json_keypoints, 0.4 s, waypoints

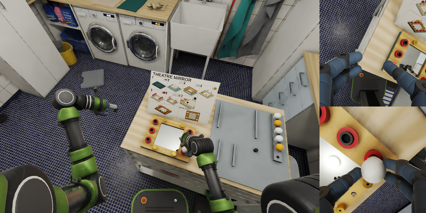R 380 -145 93, 0 0 -100, -89 -46 0, 30, tips 0 -24 145, 12 24 147, -12 24 146. L 510 250 286, 28 -19 -94, 5 -98 21, 32, tips 0 25 146, 12 -24 147, -12 -24 146. Base. Head 0 57. Camera 102 1 967, 54 0 -84, 0 -100 0
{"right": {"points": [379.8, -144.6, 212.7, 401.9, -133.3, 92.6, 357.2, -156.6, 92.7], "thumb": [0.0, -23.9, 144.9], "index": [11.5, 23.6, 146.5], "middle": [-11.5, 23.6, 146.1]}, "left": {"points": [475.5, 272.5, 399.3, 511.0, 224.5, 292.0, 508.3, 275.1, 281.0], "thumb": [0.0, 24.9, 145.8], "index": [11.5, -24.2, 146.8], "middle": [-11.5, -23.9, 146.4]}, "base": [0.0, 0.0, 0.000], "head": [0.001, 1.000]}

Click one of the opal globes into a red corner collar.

{"right": {"points": [378.7, -144.9, 211.0, 394.3, -137.0, 91.0, 363.0, -153.4, 91.0], "thumb": [0.0, -16.4, 142.9], "index": [11.5, 15.1, 143.8], "middle": [-11.5, 18.5, 145.1]}, "left": {"points": [475.5, 272.3, 399.3, 511.0, 224.4, 292.0, 508.3, 274.9, 281.1], "thumb": [0.0, 24.8, 145.9], "index": [11.5, -24.3, 146.7], "middle": [-11.5, -24.3, 146.5]}}
